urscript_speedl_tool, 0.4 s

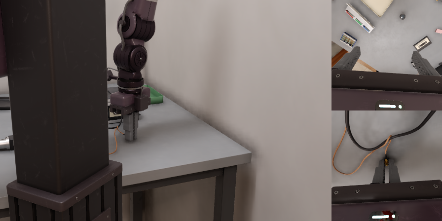R -83 450 1161, 0 100 1, 57 -1 82, 8. L -706 124 1007, 0 100 0, 48 0 88, 110. Base. Camera 1265, 1 31 95, 100 -2 0

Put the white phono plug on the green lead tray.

speedl(in_tool([-0.006, 0.002, -0.001, 0.02, 0.00, 0.00]), a=5) # right
rq_move(255) # right
speedl(in_tool([0.000, 0.000, 0.000, 0.00, 0.00, 0.00]), a=5) # left
rq_move(0) # left
set_base([0.000, 0.000, 0.000])
